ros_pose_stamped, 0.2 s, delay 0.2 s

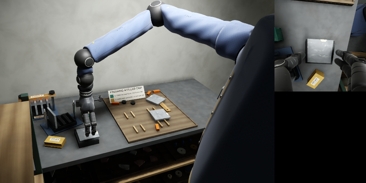R 765 -129 936, 0 1 -100, -81 58 1, 96, tips 0 -60 176, 15 58 178, -15 59 178. Camera 97 611 1654, 41 -78 -46, -87 -49 5
pose: {position: {x: 0.7645, y: -0.1286, z: 0.9358}, orientation: {x: -0.455, y: 0.890, z: 0.007, w: 0.002}}
gripper: {position: 0.0955}
thumb: {thumb_x: 0.0000, thumb_y: -0.0595, thumb_z: 0.1764}
index: {index_x: 0.0152, index_y: 0.0585, index_z: 0.1783}
middle: {middle_x: -0.0152, middle_y: 0.0585, middle_z: 0.1783}

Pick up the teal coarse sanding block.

pose: {position: {x: 0.7648, y: -0.1283, z: 0.9506}, orientation: {x: -0.455, y: 0.890, z: 0.007, w: 0.002}}
gripper: {position: 0.0954}
thumb: {thumb_x: 0.0000, thumb_y: -0.0598, thumb_z: 0.1771}
middle: {middle_x: -0.0152, middle_y: 0.0583, middle_z: 0.1783}
